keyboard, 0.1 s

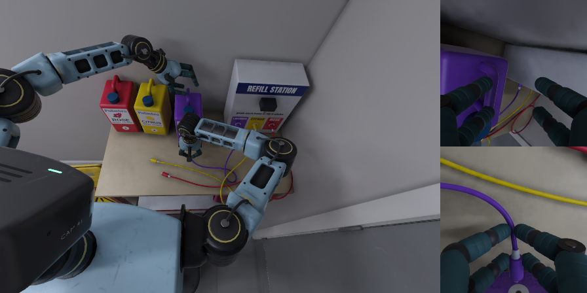R -41 793 367, 0 100 0, -100 0 -4, 2, tips 19 -10 130, 19 8 129, -19 15 131, -19 -11 131. L -56 565 540, 61 77 20, 73 -64 24, 43, tips 19 30 131, 19 -29 131, -19 -29 131, -19 30 131. Base. Camera 841, 10 89 45, 99 -11 0

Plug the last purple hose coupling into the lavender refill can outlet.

R> a1 w4 x2 L> f7
